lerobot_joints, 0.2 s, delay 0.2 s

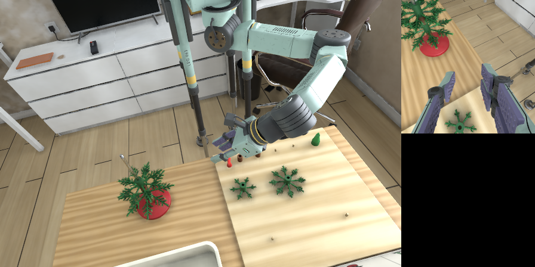R joints -48 89 82 100 47 83 71, 649 -158 170, -38 -60 -71, -84 54 -1, 40. Torso joints 612. Camera 1044 -230 718, -66 5 -75, 25 96 -15
{"j1.pos": -48.1, "j2.pos": 89.3, "j3.pos": 81.7, "j4.pos": 99.6, "j5.pos": 46.8, "j6.pos": 82.7, "j7.pos": 71.1, "grip.pos": 33, "t1.pos": 612.2}

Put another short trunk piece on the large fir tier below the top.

{"j1.pos": -59.7, "j2.pos": 85.7, "j3.pos": 84.5, "j4.pos": 102.3, "j5.pos": 48.4, "j6.pos": 90.7, "j7.pos": 82.1, "grip.pos": 33, "t1.pos": 618.5}
